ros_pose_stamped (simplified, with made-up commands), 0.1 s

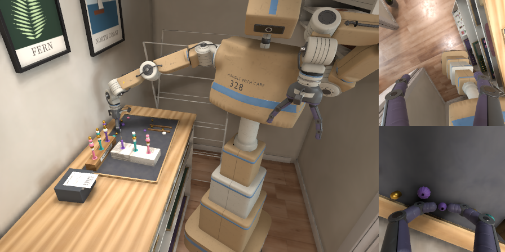R 292 -692 6, 0 0 -100, 65 76 0, 19, tips 0 -18 130, 0 17 130. L 334 236 418, 0 0 -100, 0 -100 0, 126, tips 0 75 146, 0 -74 147. Base. Camera 1030 307 806, -70 -46 -54, -57 82 4
right_pose: {position: {x: 0.2922, y: -0.6916, z: 0.0061}, orientation: {x: -0.349, y: -0.937, z: 0.000, w: 0.000}}
right_gripper: {position: 0.0185}
right_thumb: {thumb_x: 0.0000, thumb_y: -0.0179, thumb_z: 0.1300}
right_index: {index_x: 0.0000, index_y: 0.0172, index_z: 0.1304}
left_pose: {position: {x: 0.3337, y: 0.2363, z: 0.4182}, orientation: {x: -1.000, y: 0.000, z: 0.001, w: 0.000}}
left_gripper: {position: 0.1261}
left_thumb: {thumb_x: 0.0000, thumb_y: 0.0745, thumb_z: 0.1460}
left_index: {index_x: 0.0000, index_y: -0.0740, index_z: 0.1466}
base: {forward: 0.0000, left: 0.0000, turn_left: 0.000}

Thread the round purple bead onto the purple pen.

right_pose: {position: {x: 0.2924, y: -0.6904, z: 0.0046}, orientation: {x: -0.348, y: -0.937, z: -0.001, w: 0.001}}
right_gripper: {position: 0.0160}
right_thumb: {thumb_x: 0.0000, thumb_y: -0.0201, thumb_z: 0.1300}
right_index: {index_x: 0.0000, index_y: 0.0122, index_z: 0.1304}
left_pose: {position: {x: 0.3338, y: 0.2363, z: 0.4183}, orientation: {x: -1.000, y: 0.000, z: 0.002, w: 0.000}}
base: {forward: -0.0002, left: -0.0001, turn_left: 0.000}
